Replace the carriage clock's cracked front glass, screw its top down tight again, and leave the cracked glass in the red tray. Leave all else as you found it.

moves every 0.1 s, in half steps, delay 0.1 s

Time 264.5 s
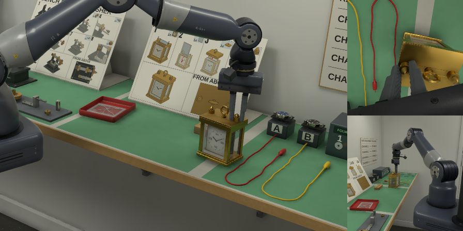C522 R551648607502600500402501520016e470566597

R496498500500590500500
R495498502500608500500
R495498502500612500500
R495498502500612500500
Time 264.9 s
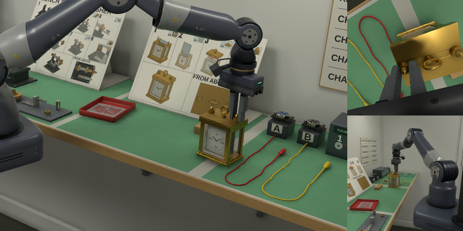C522 R552648607501600500441501581016e470566597

R496498503500614500500
R496500503500614500500
R496500503500612500500
R496498503500612500500
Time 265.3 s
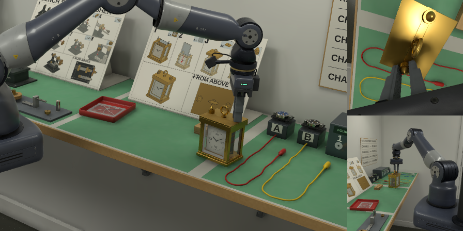C522 R552648607501600500510500600016e470566597

R496498503501614498500
R496498503501614498500
R497498505502612501500
R497498505502610501500
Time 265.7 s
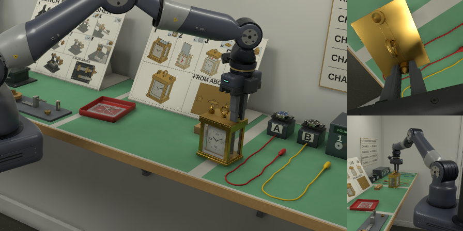C522 R551648606501600500580499559016e470566597

R498498504501612498500
R498498504501614498500
R498498504501612498500
R498498504501614498500
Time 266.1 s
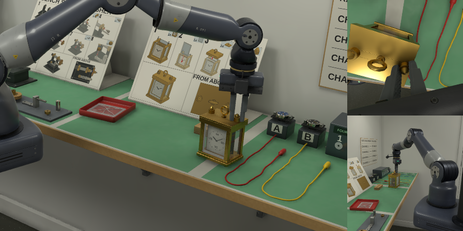C522 R551648606501600500598499481016e470566597

R498498504501614498500
R499498502501614498500
R499498502501606498500
R499498502500566500500
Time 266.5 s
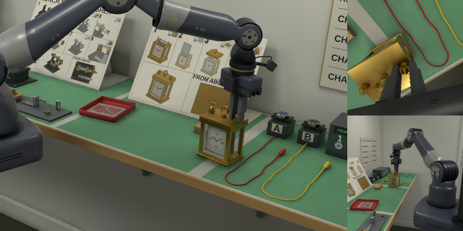C522 R551648606501600500553500415016e470566597

R499498502500524500500
hold
hold
R499498502501500498510
R499498502501500498506
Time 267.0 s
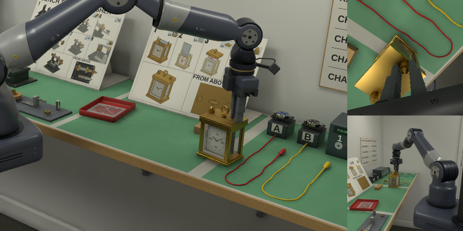C522 R551648607501600500535500406016e470566597

hold
hold
hold
hold
